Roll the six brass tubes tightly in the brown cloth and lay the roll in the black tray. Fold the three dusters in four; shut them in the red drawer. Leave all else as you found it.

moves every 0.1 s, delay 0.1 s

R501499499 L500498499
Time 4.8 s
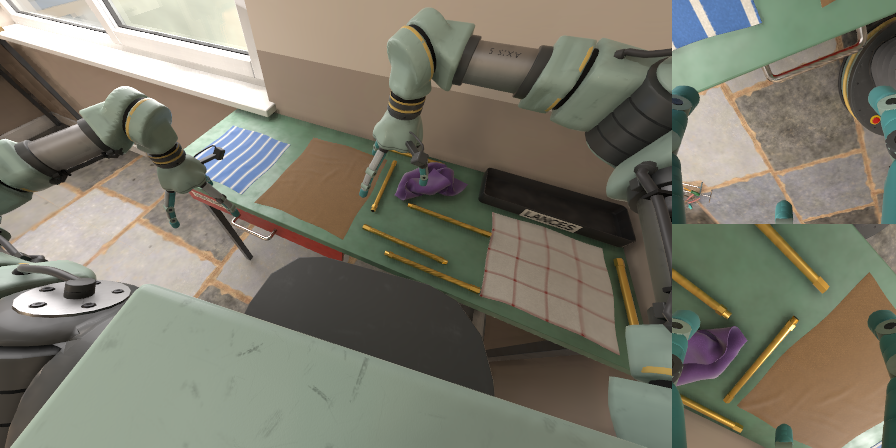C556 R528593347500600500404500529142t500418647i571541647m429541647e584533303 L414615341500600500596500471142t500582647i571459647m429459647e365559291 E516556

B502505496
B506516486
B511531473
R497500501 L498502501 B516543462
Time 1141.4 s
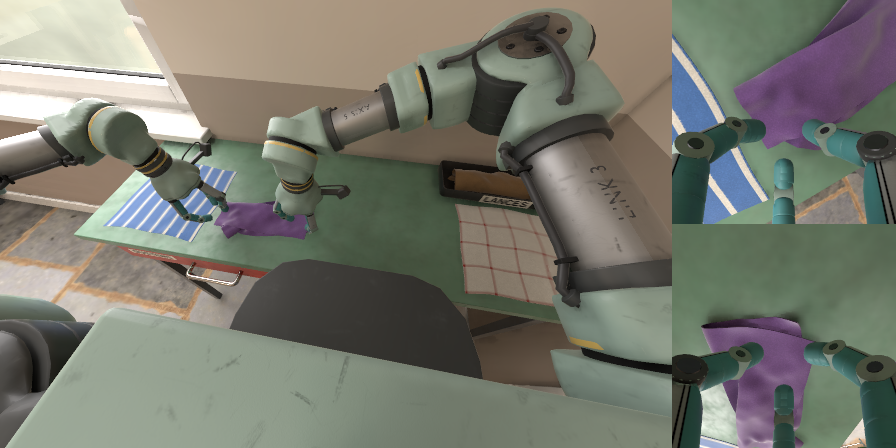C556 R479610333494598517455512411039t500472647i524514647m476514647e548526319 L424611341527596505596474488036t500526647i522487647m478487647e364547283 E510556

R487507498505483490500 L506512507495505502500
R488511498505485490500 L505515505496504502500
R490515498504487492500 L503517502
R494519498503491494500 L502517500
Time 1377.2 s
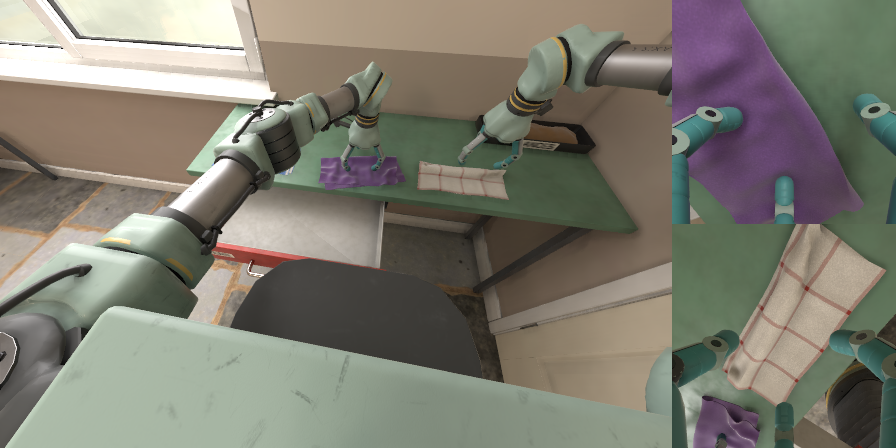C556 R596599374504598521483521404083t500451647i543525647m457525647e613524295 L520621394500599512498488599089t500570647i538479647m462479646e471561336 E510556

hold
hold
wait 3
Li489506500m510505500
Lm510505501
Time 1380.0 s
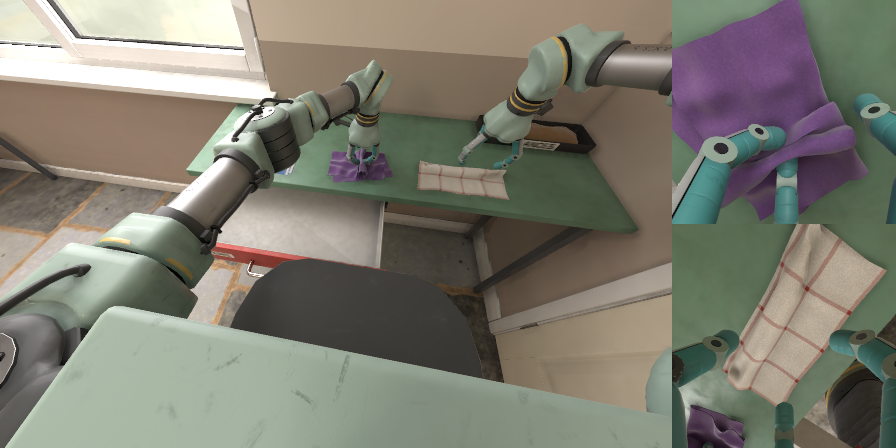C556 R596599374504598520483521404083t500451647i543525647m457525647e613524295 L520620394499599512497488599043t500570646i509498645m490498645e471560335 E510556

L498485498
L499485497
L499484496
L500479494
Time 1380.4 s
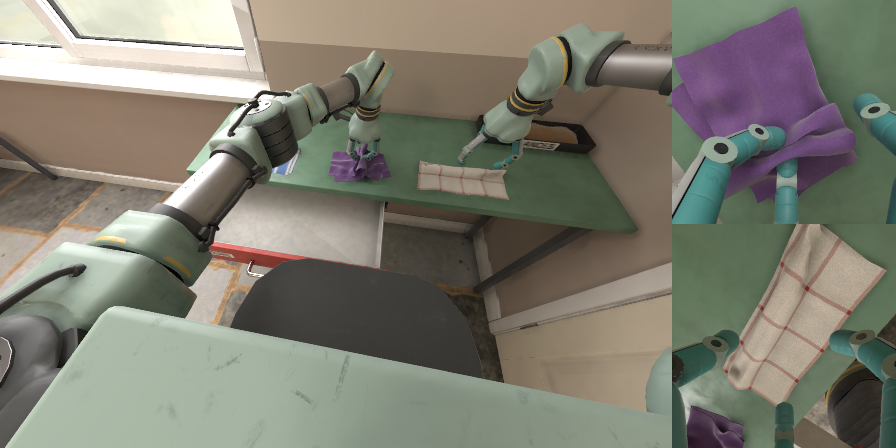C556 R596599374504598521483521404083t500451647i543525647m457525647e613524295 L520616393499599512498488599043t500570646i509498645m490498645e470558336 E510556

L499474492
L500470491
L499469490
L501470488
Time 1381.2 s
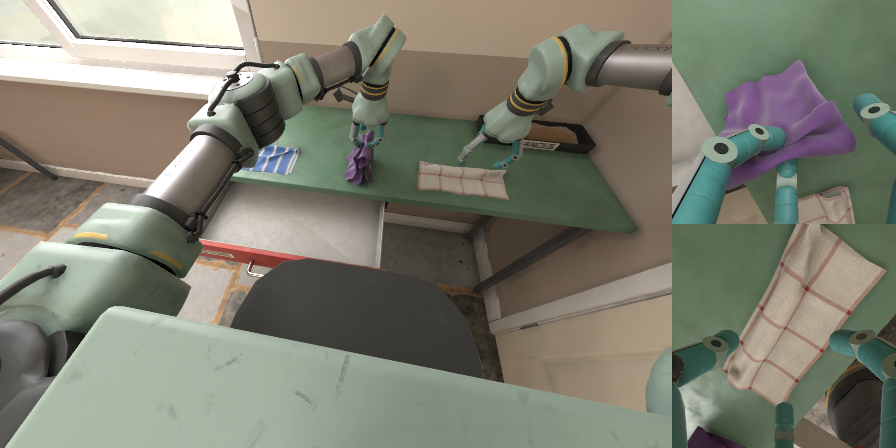C556 R596599373504598520483521404083t500451647i543525647m457525647e613524295 L522600387499599512498488599043t500570646i509498645m490498645e466549337 E510556

L507481475500503500500
L507482474500503500500
L507482475
L506484478500502499500
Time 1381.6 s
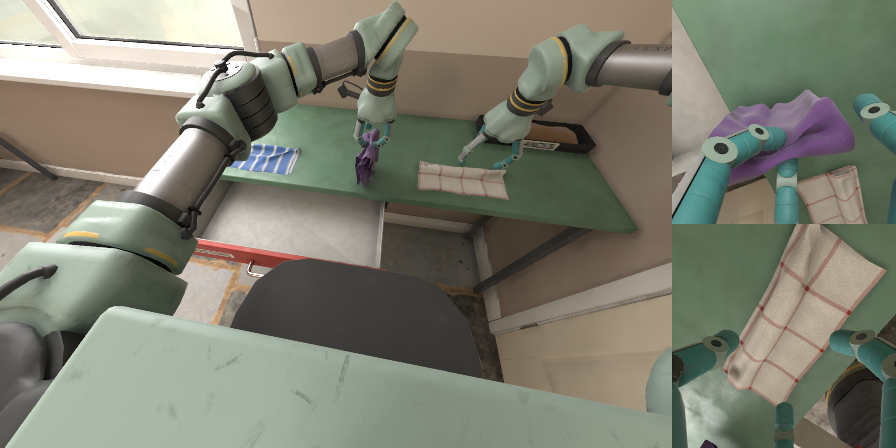C556 R597599373504598520483521404083t500451647i543525647m457525647e613524295 L524594380500599513501487599043t500570646i509498645m490498645e463546338 E510556

L504487482
L502492488
L500495493499501500500
hold
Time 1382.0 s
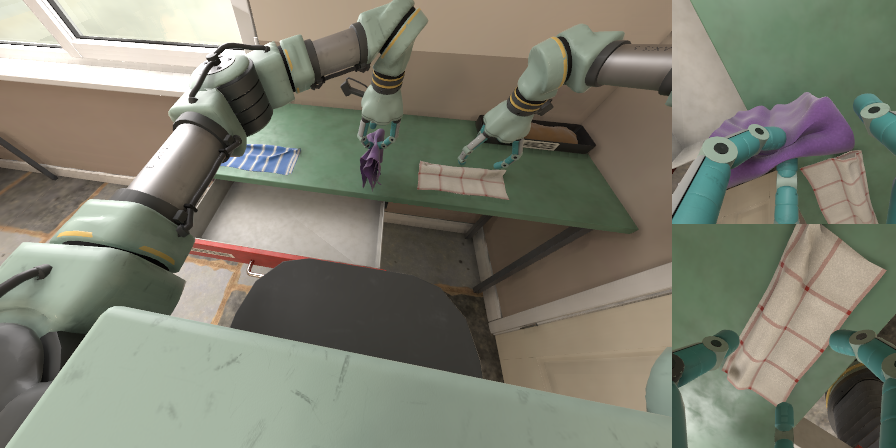C556 R596599374504598521483521404083t500451647i543525647m457525647e613524295 L526591375500599513502487599043t500570646i509498645m490498645e462544338 E510556

hold
L499499499
hold
hold
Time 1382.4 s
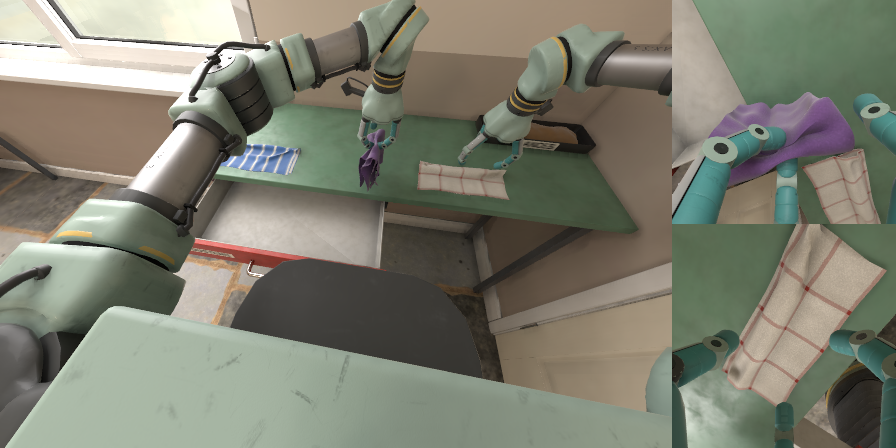C556 R596599374504598520483521404083t500451647i543525647m457525647e613524295 L526591375500599512503488599043t500570646i509498645m490498645e462543338 E510556

hold
hold
hold
hold
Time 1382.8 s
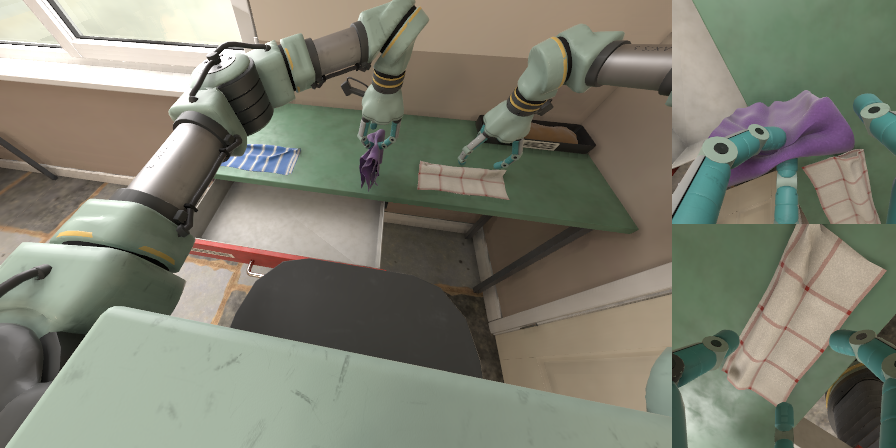C556 R596599374504598520483521404083t500451647i543525647m457525647e613524295 L526591375500599512503488599043t500570646i509498645m490498645e462543338 E510556

hold
hold
hold
hold
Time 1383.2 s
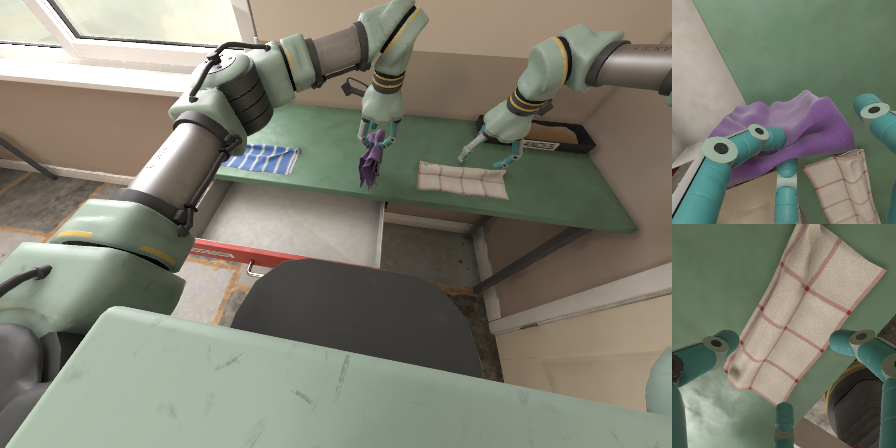C556 R596599374504598520483521404083t500451647i543525647m457525647e613524295 L526591375500599512503488599043t500570646i509498645m490498645e462543338 E510556

hold
hold
hold
hold
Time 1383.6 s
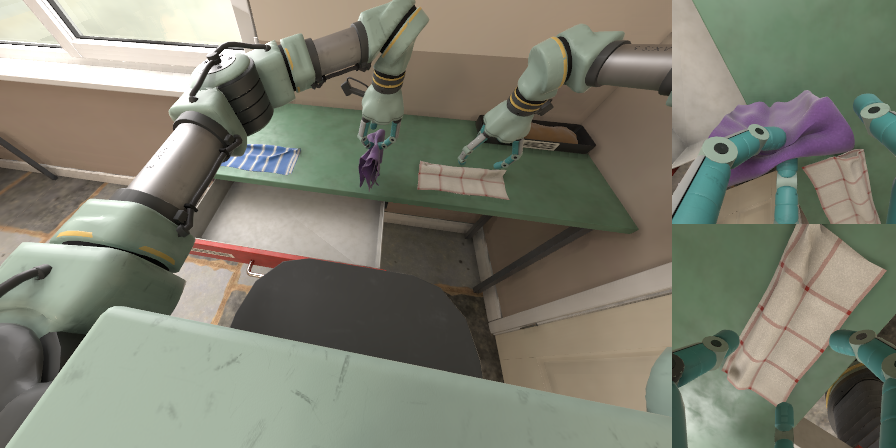C556 R596599374504598521483521404083t500451647i543525647m457525647e613524295 L526591375500599512503488599043t500570646i509498645m490498645e462543338 E510556

hold
hold
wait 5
L506500483501502500500
L514501468501503500500
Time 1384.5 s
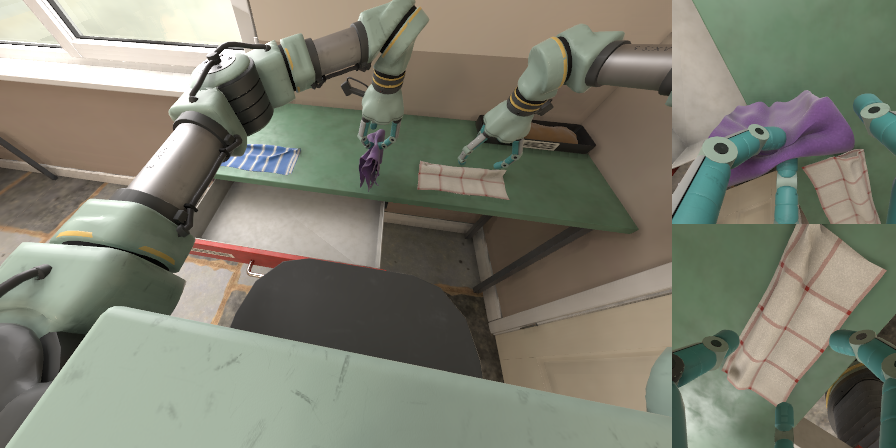C556 R596599374504598520483521404083t500451647i543525647m457525647e613524295 L526591375500599512503488599043t500570646i509498645m490498645e462543338 E510556

L520502454500505500500
L523502449500505500500
L523503448500506500500
L523504449500506500500
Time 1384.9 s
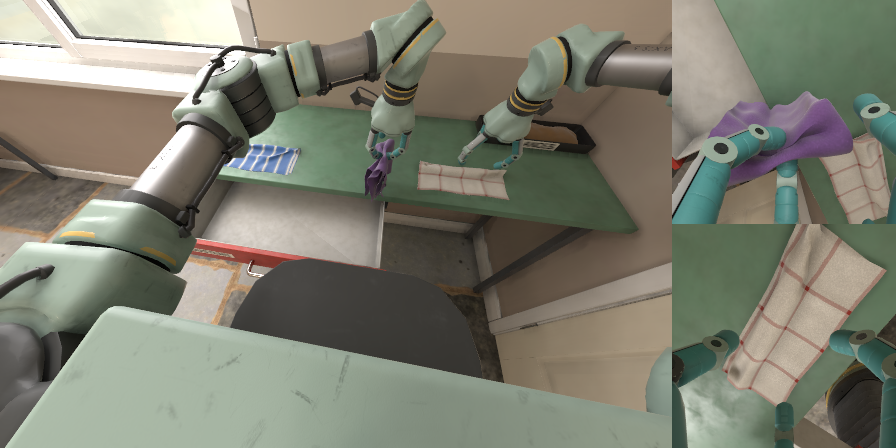C556 R597599373504598520483521404083t500451647i543525647m457525647e613524295 L531592364501599513507487599043t500570646i509498645m490498645e463544338 E510556

L521505450499506500500
L521507451499505499500
L518513456499504499500
L517521461500504498500
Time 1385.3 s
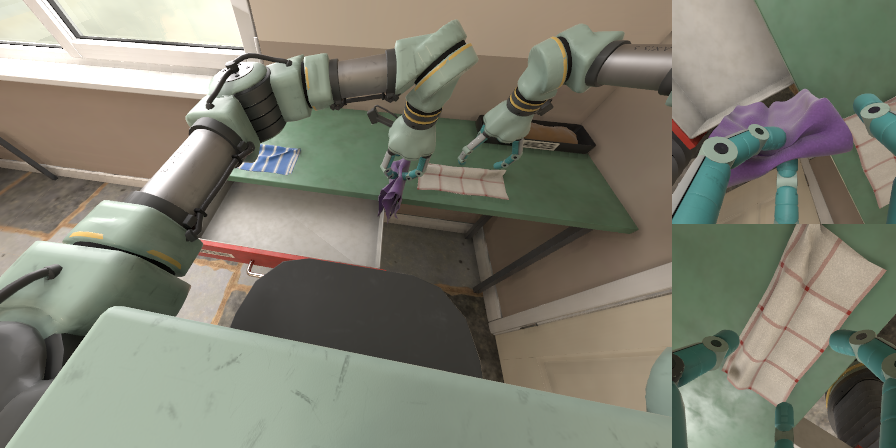C556 R596599374504598520483521404083t500451647i543525647m457525647e613524295 L538593348501599512513487598043t500570646i509498645m490498645e468546337 E510556

L513531470500503498500
L510540476499502497500
L507546481499501497500e503536497
L504548485499500496500e496535498
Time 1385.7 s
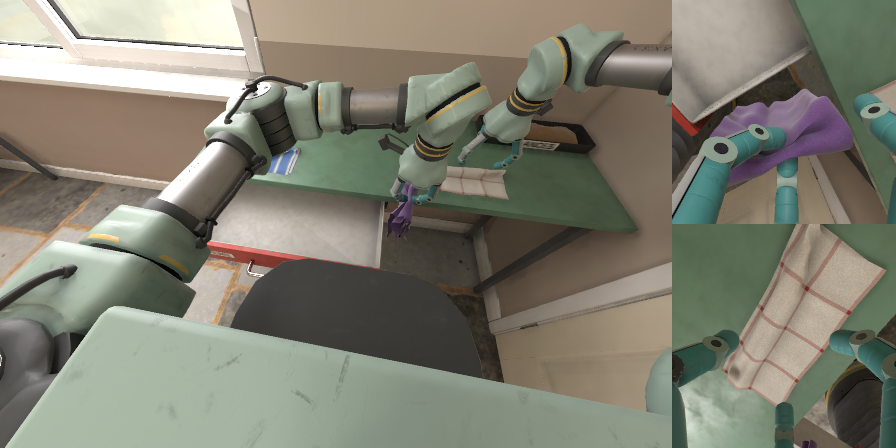C556 R596599374504598521483521404083t500451647i543525647m457525647e612524295 L543602338504599512517487598043t500570646i509498645m490498645e472553336 E510556

L498537490499500495500e491530499
L490524496499500494500e482525501
L481514500499500492500e469523503
L474512503499500491500
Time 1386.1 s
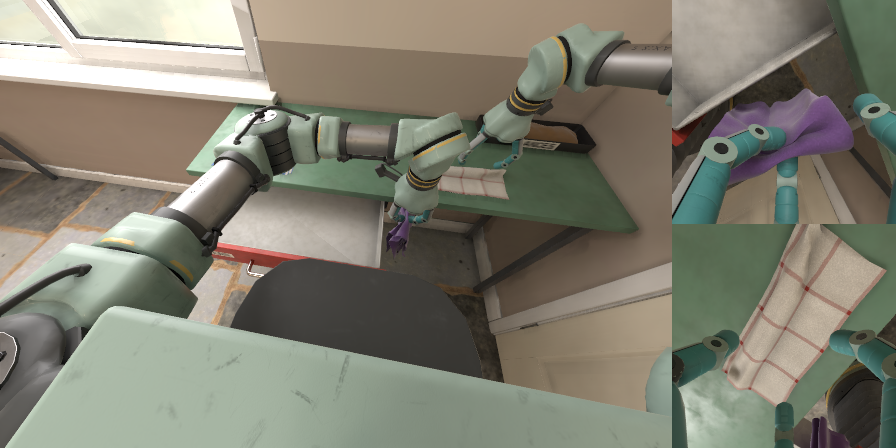C556 R595595372504598520483521404083t500451647i543525647m457525647e611521293 L543612332508599511516488598043t500570646i509498645m490498645e468559334 E510556

L469512504498500490500
L467513505498500489500
L466512505498500489500
L466511505498500489500
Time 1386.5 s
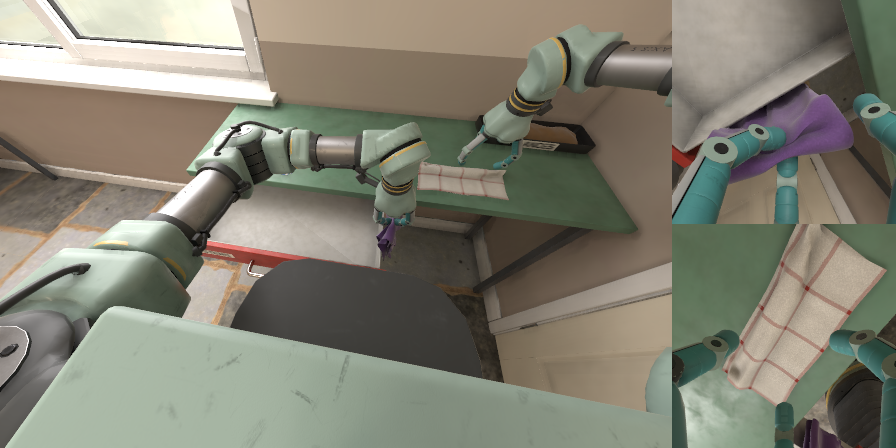C556 R596599374504598521483521404083t500451647i543525647m457525647e613524295 L536619335518598509515488598043t500570646i509498645m490498645e456571337 E510556

L466510505498500490500
L466510505498500490500
L466510505498500490500
L468509505499500490500
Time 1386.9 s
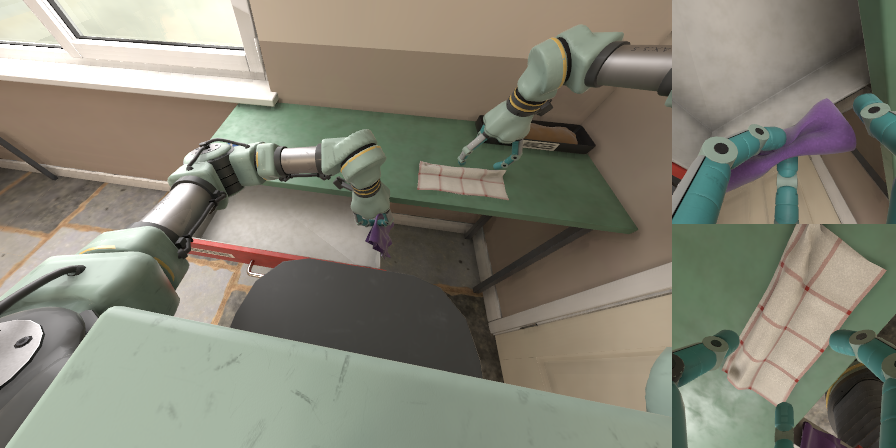C556 R597599374504598521483521404083t500451647i543525647m457525647e613524295 L526623337529595507514488598043t500570646i508498645m490498645e440578334 E510556

L476506503499500493500
hold
hold
hold
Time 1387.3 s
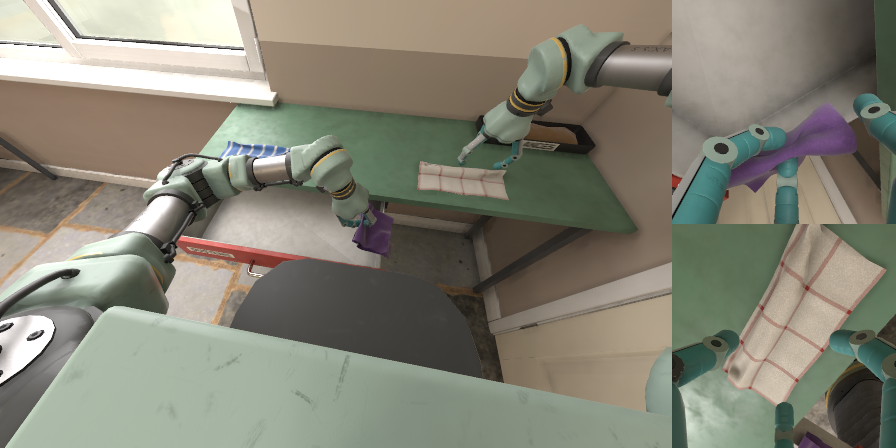C556 R597599374504598521483521404083t500451647i543525647m457525647e613524295 L518626338538592506512488599043t500570646i508498645m490498645e427583330 E510556

hold
hold
hold
hold
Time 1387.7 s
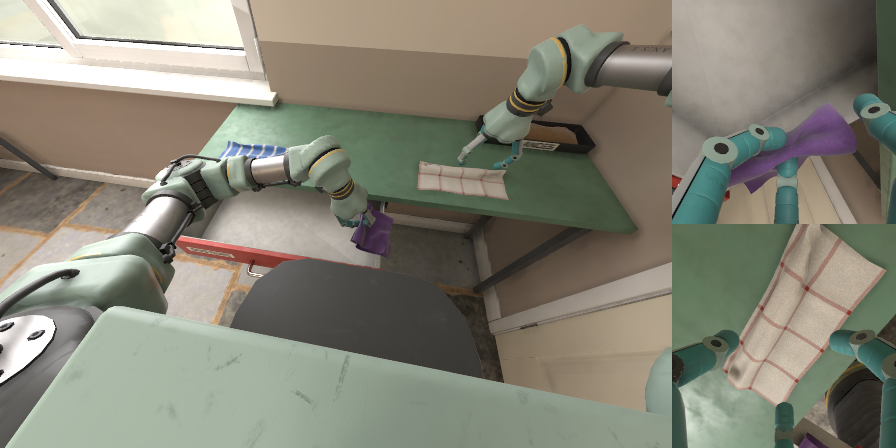C556 R597599374504598520483521404083t500451647i543525647m457525647e613524295 L518626338538592506512489599043t500570646i508498645m490498645e427584330 E510556

L500499500
hold
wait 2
L490503501500500497500
L480507503499500495500
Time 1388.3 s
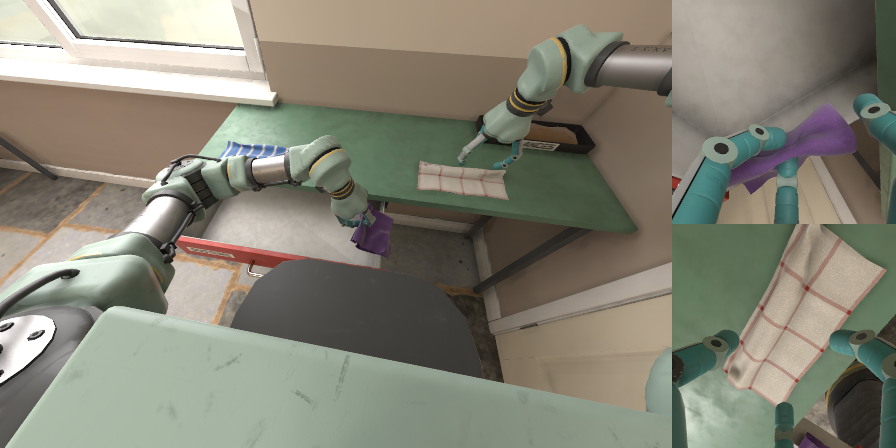C556 R597599374504598520483521404083t500451647i543525647m457525647e613524295 L518626339537593506512489599043t500570646i508498645m490498645e427584330 E510556

L471512504499500493500
L468514505499500493500
L468515504499500493500
L469516505499500494500
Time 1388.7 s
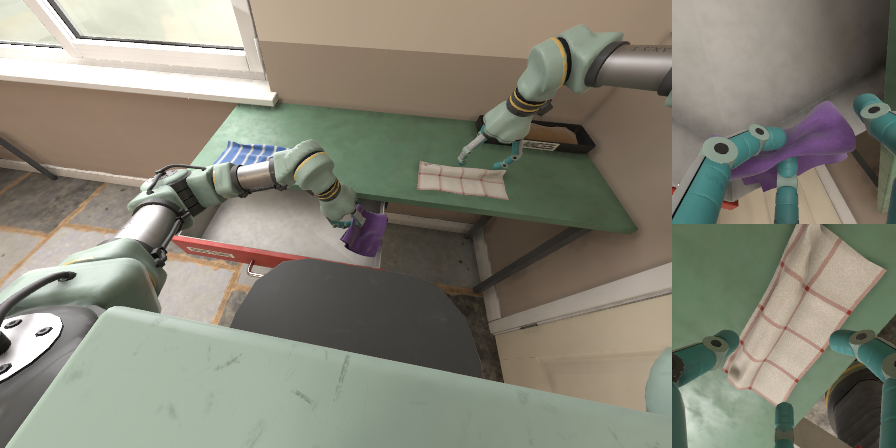C556 R596599374504598521483521404083t500451647i543525647m457525647e613524295 L512629340543590505512489599043t500570646i508498645m490498645e418587326 E510556

L470516504499500494500
L470516504499500494500
L469516504499500494500
L469515505499500494500
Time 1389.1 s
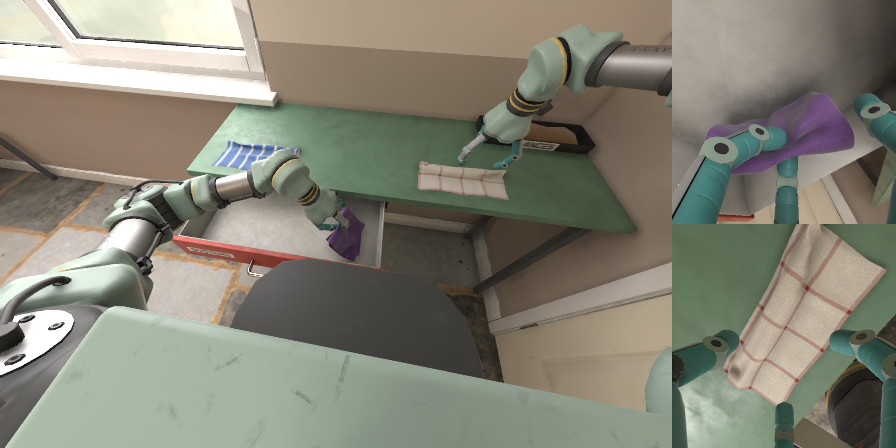C556 R597599374504598521483521404083t500451647i543525647m457525647e613524295 L502634341549587504511489599043t500570646i508498645m490498645e407591318 E510556

L468514505499500494500
L468513505499500494500
L468512505499499495500
L468512505499499495500
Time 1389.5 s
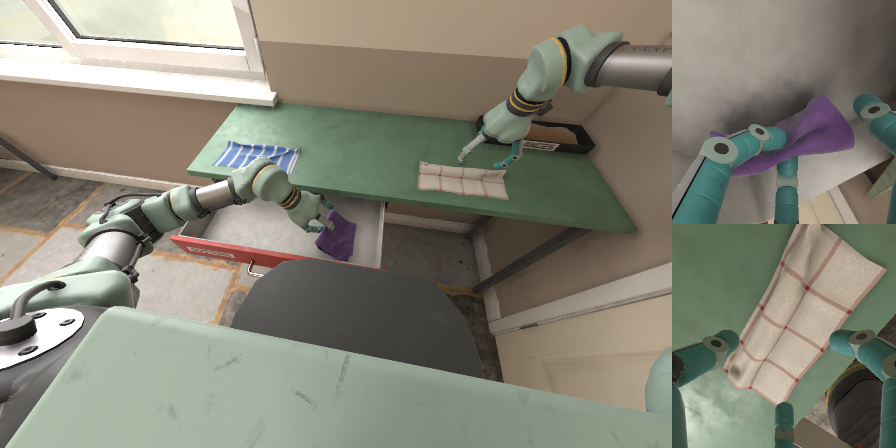C556 R597599374504598521483521404083t500451647i543525647m457525647e613524295 L493639343554584503511490599043t500570646i508498645m490498645e397593311 E510556

L468511504500500495500
L468511505500500495500
L468510505500500496500
L468508505499500496500
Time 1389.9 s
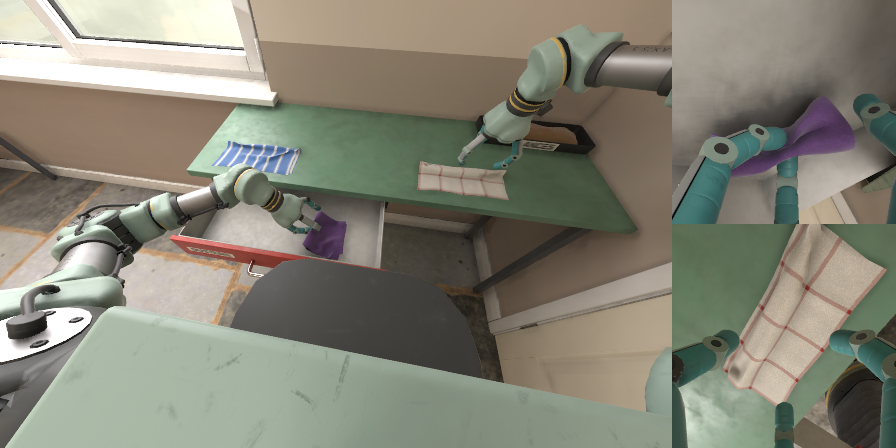C556 R597599374504598520483521404083t500451647i543525647m457525647e613524295 L483643345559581502510490599043t500570646i508498645m490498645e390592304 E510556

L467506505
L466504505499500497500
L466503505
L466502505500500497500
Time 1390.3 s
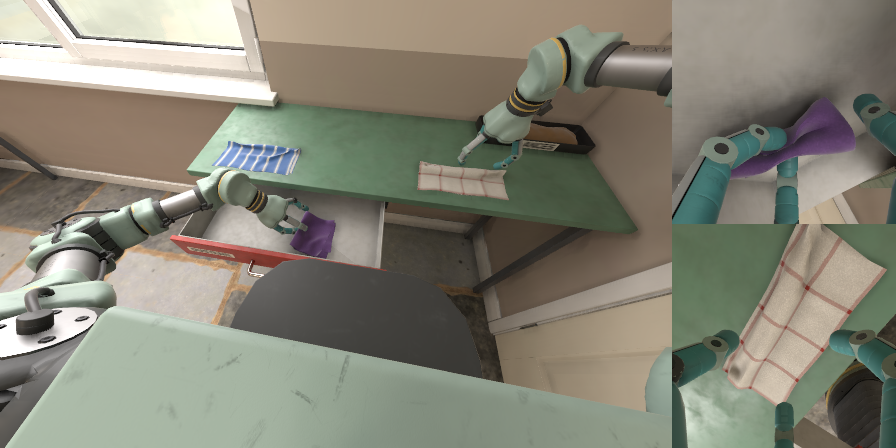C556 R597599374504598520483521404083t500451647i543525647m457525647e613524295 L473646347562579502510490599043t500570646i508498645m490498645e384590299 E510556

L466503505
L468502505500500498500
L472502504500500498500
L478501503
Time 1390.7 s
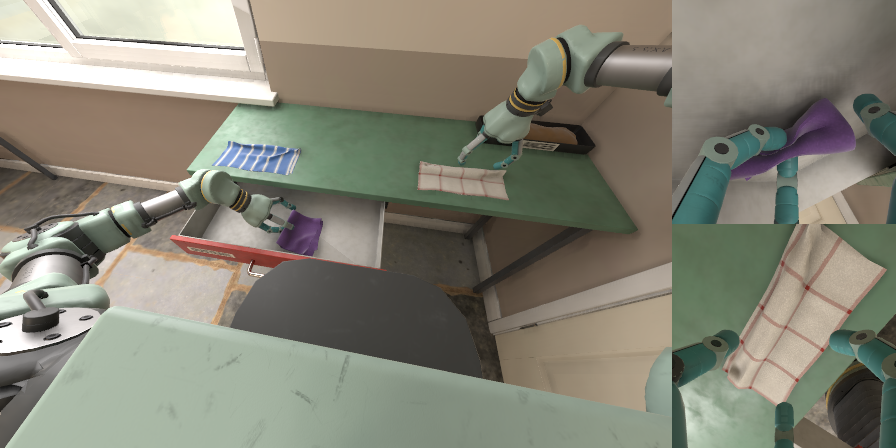C556 R597599374504598520483521404083t500451647i543525647m457525647e613524295 L462647349564577502509490599043t500570646i508498645m490498645e380588295 E510556

L486500501
hold
L498499499
hold
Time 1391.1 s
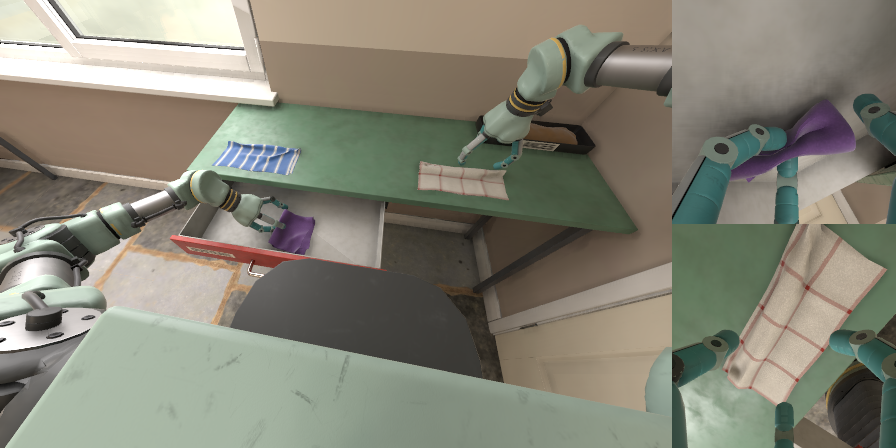C556 R597599374504598520483521404083t500451647i543525647m457525647e613524295 L456647350565576501509490599043t500570646i508498645m490498645e378587293 E510556

hold
Li500497502m493493500
hold
Lm493492500
Lm490492501
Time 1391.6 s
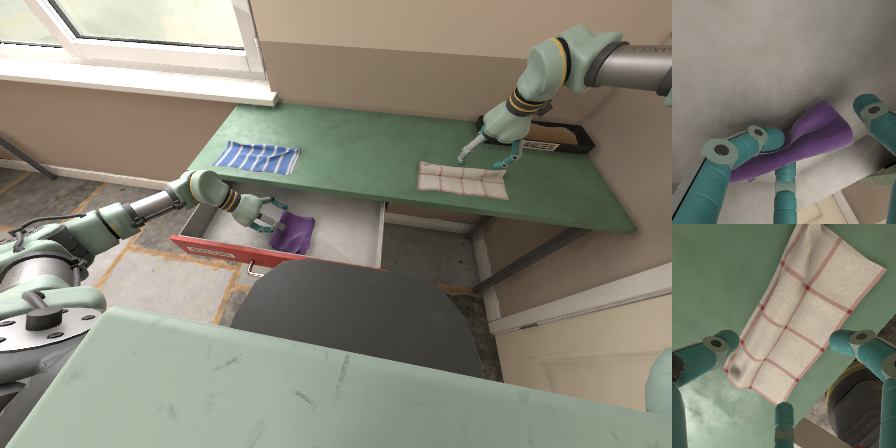C556 R597599374504598520483521404083t500451647i543525647m457525647e613524295 L456648350565576501509490599048t500570646i508496647m485493645e378587293 E510556

Lm488493501
Lm488493501
hold
hold
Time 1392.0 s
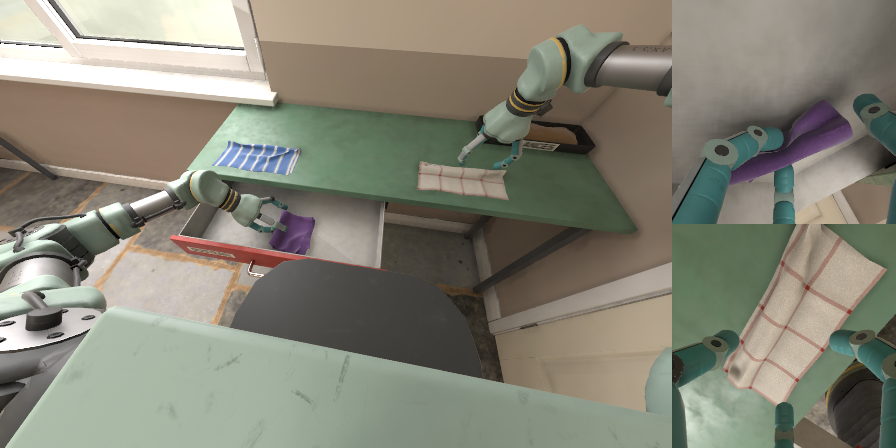C556 R597599374504598520483521404083t500451647i543525647m457525647e613524295 L456648350565576501509490599057t500570646i508495647m473485646e378587293 E510556

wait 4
L501499499
hold
hold
L497498500
L493498501
L486498502
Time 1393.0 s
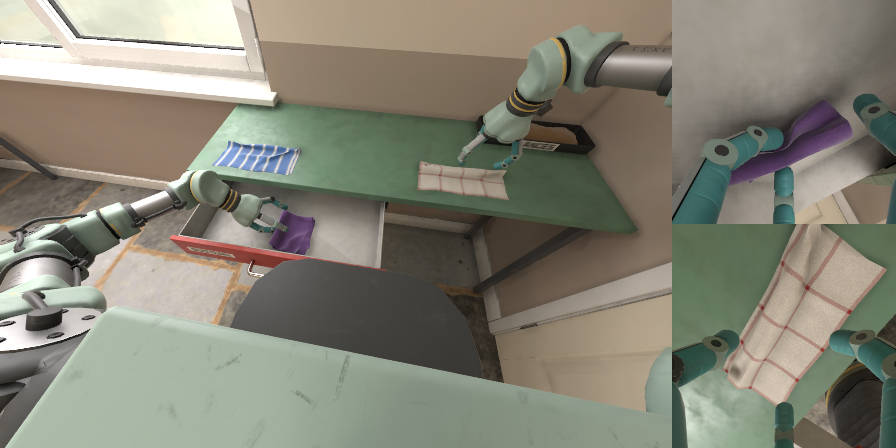C556 R597599374504598520483521404083t500451647i543525647m457525647e613524295 L456648350565576501509490599060t500570646i508495647m471483646e378587293 E510556

L482498502
L478498502
L478498503
L480498503
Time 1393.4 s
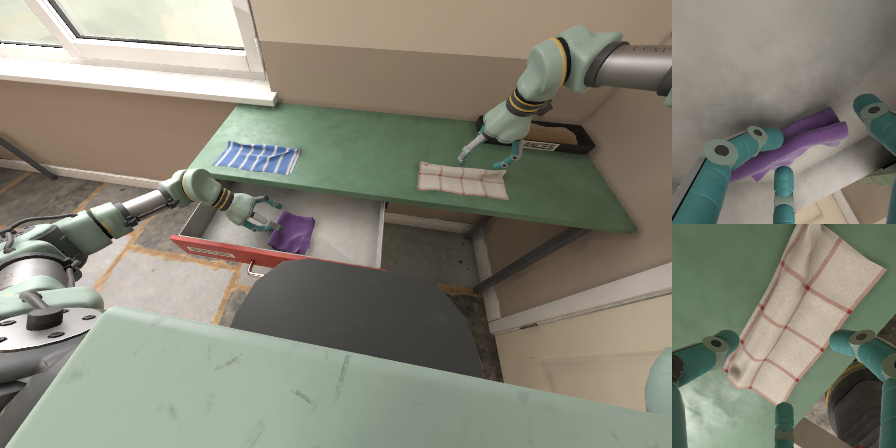C556 R597599374504598520483521404083t500451647i543525647m457525647e613524295 L451647350565576501509490599060t500570646i508495647m471483646e376585292 E510556

L484498502
hold
hold
L499499499
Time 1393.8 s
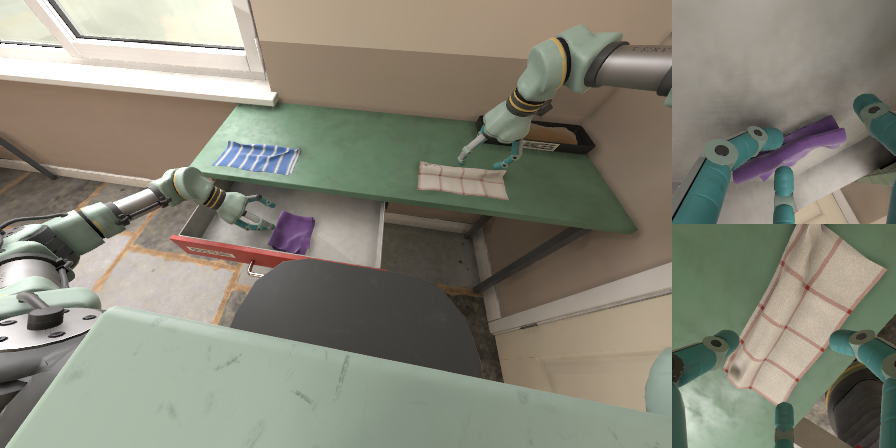C556 R597599374504598520483521404083t500451647i543525647m457525647e613524295 L446647351565576501509490599060t500570646i508495647m471483646e375584291 E510556

hold
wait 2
L497490500500500502500
L493479501501500504500
L489463503501500508500
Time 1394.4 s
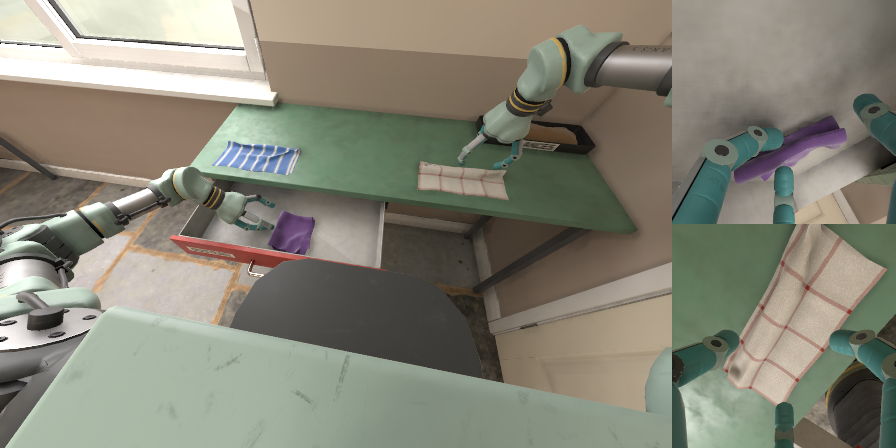C556 R597599374504598520483521404083t500451647i543525647m457525647e613524295 L445647351564577501509491599060t500570646i508495647m471483646e375583290 E510556

L486451504502500512500
L487443505503500515500
L488440507503500517500
L490443513503500518500
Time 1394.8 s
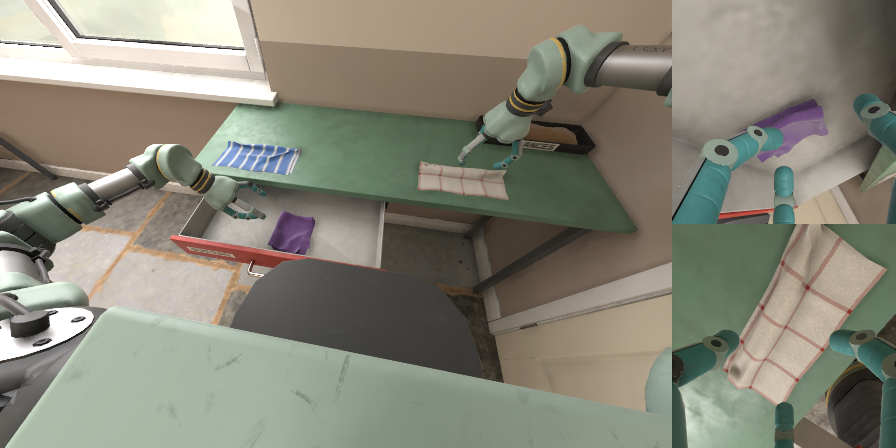C556 R597599374504598520483521404083t500451647i543525647m457525647e613524295 L441632353554584503511489599060t500570646i508495647m471483646e372575291 E510556

L491448521503500519500
L492457533503500519500
L493464543503500519500
L494470550503500519500
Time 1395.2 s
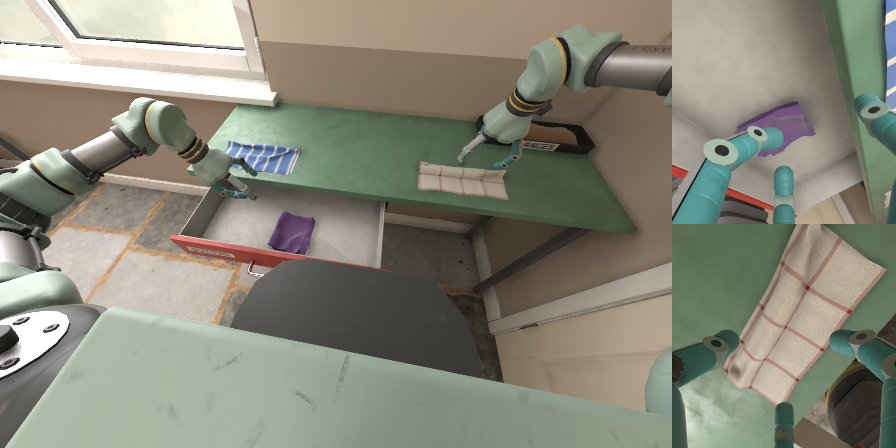C556 R597599374504598520483521404083t500451647i543525647m457525647e613524295 L437617360537593506513488599060t500570646i508495647m471483646e374568298 E510556

L495474553503500518500
L498480555503500516500
L500486557503500514500
L503492559503500512500
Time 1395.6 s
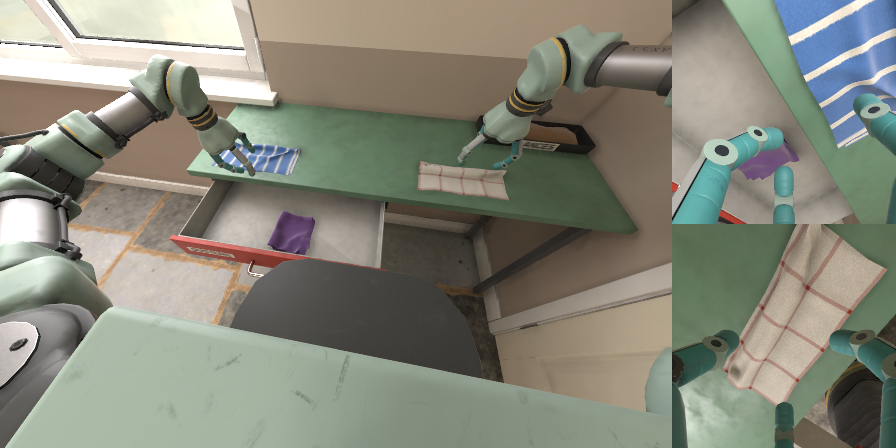C556 R597599374504598520483521404083t500451647i543525647m457525647e613524295 L435610377519598509515488598060t500570646i508495647m471483646e384562311 E510556

L504497560503500510500
L506500560502500509500
L506502558502500508500
L506502551502500507500
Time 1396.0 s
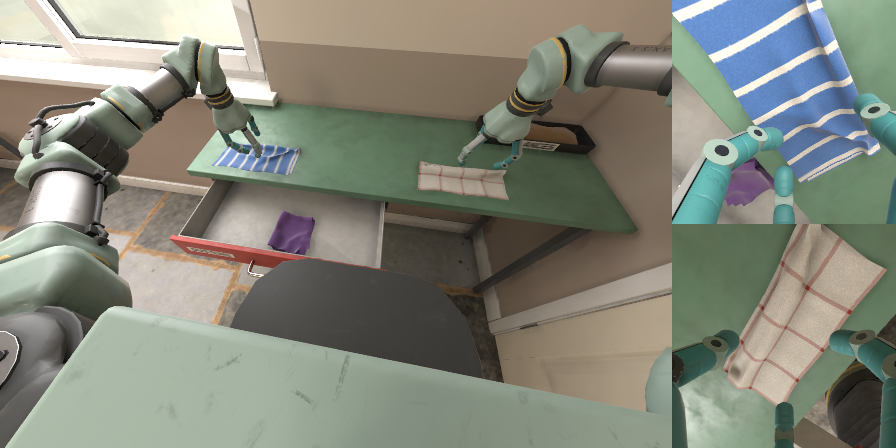C556 R597599374504598520483521404083t500451647i543525647m457525647e613524295 L436609396508599510516488598060t500570646i508495647m471483646e399558324 E510556

L504501540502500506500
L503501524
hold
L500500503
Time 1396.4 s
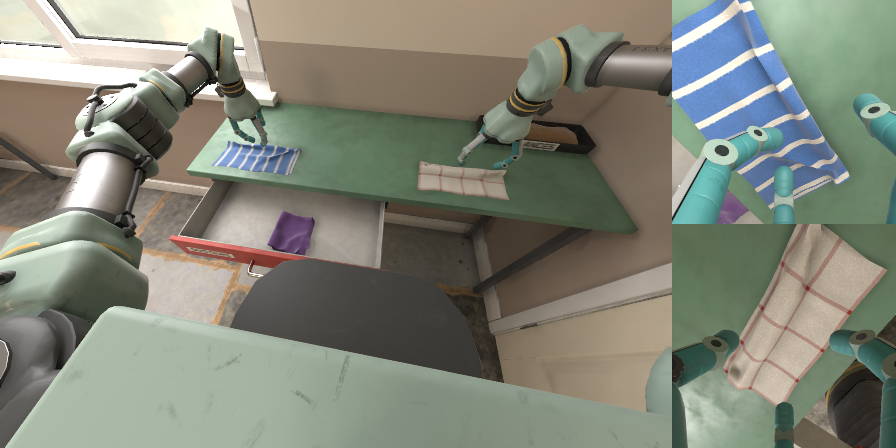C556 R597599373504598520483521404083t500451647i543525647m457525647e613524295 L437610409503599511517489598060t500570646i508495647m471483646e416555333 E510556

hold
hold
hold
Li508495499m491495500
hold
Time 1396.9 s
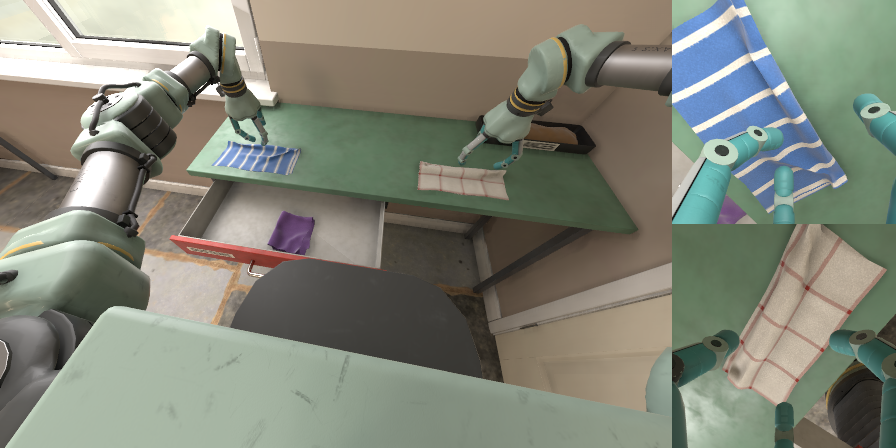C556 R597599374504598520483521404083t500451647i543525647m457525647e613524295 L437610410502599512517488598060t500570646i508495647m470483646e418555334 E510556

Li508495499
Li510494500m496498500
Li511494501
Li512493501
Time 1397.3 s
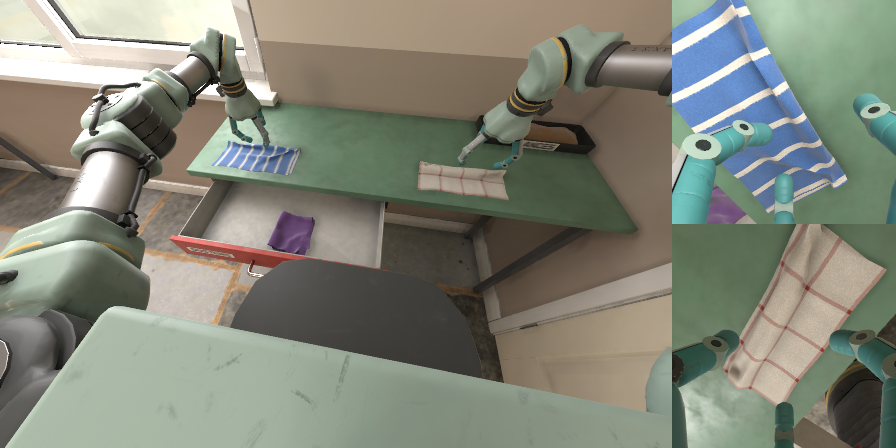C556 R597599374504598520483521404083t500451647i543525647m457525647e613524295 L437610410502599512517488598074t500570646i519489646m462478647e418555334 E510556

Li513493501
Li513493500
Li511493500
hold
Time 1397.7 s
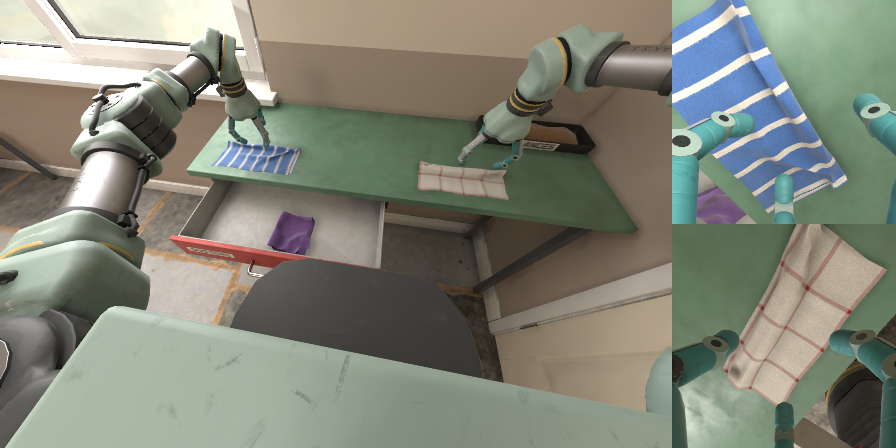C556 R597599374504598520483521404083t500451647i543525647m457525647e613524295 L437610410502599512517488598086t500570646i533481647m462478647e418555334 E510556

hold
Li502499500
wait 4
L500498497
hold
hold
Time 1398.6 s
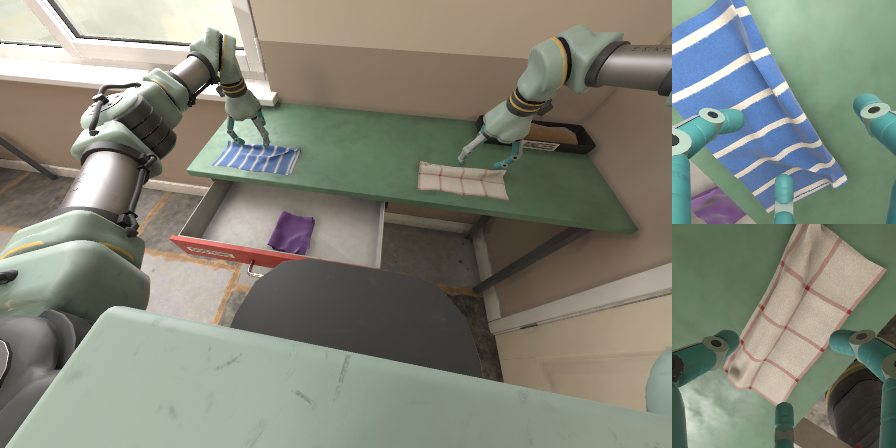C556 R597599374504598520483521404083t500451647i543525647m457525647e613524295 L437610410502599512517488598090t500570646i539477647m462478647e418555334 E510556

hold
hold
L500502498
L500507498
L500514498
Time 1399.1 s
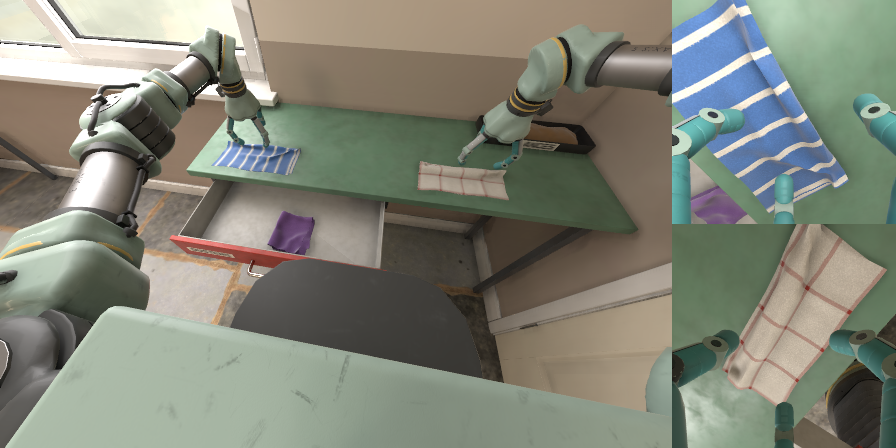C556 R597599374504598520483521404083t500451647i543525647m457525647e613524295 L437611409502599512517488598090t500570646i539477647m462478647e417555334 E510556

L501519499
L501522499
L501523499
L500520499
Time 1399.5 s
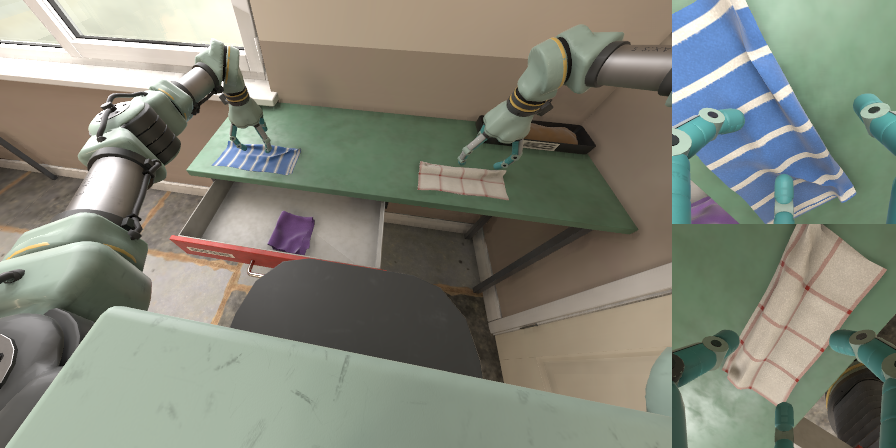C556 R597599374504598520483521404083t500451647i543525647m457525647e613524295 L437617410502599512517488598090t500570646i539477647m462478647e418558334 E510556

L500515499
L500509499
L500504498
hold
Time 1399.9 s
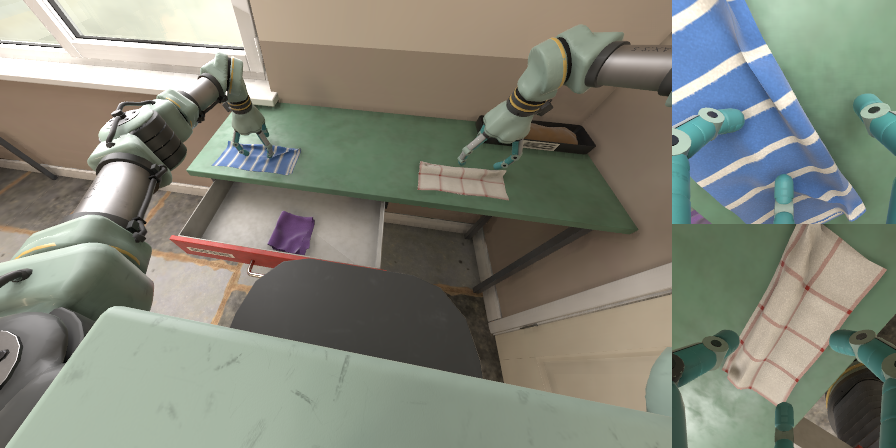C556 R597599373504598521483521404083t500451647i543525647m457525647e613524295 L437621410502599512517488598090t500570646i539477646m461478646e419561334 E510556

hold
hold
Li490505500m509505500
hold
hold
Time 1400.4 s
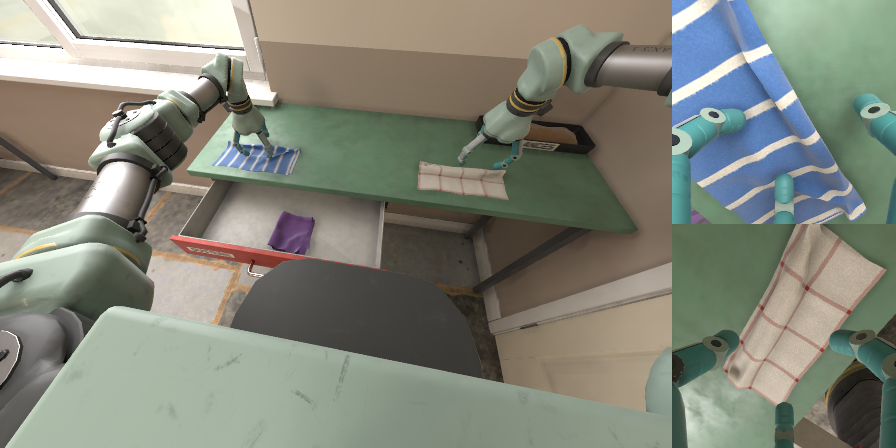C556 R597599374504598521483521404083t500451647i543525647m457525647e613524295 L437622410502599512517488598085t500570646i536480646m464480646e419561334 E510556

hold
hold
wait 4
Li491505501m509505501
hold
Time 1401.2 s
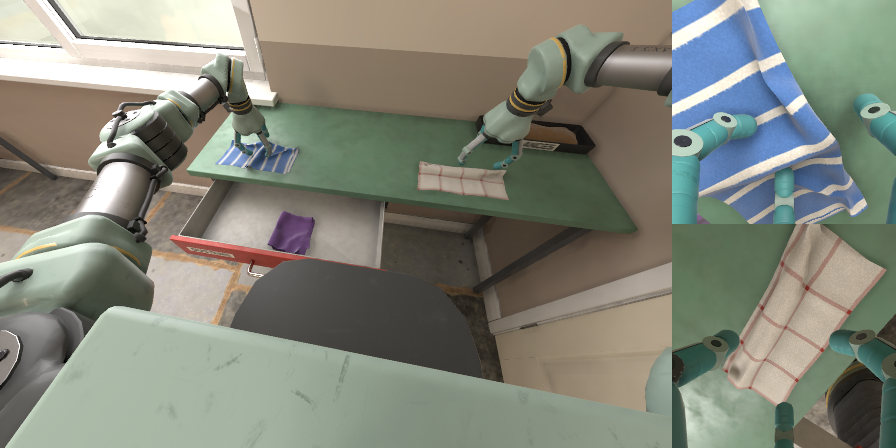C556 R597599374504598521483521404083t500451647i543525647m457525647e613524295 L437622410502599512517488598076t500570646i530483646m470483646e419561334 E510556

Li490505501m510505501
Li492504500m508504500
hold
hold
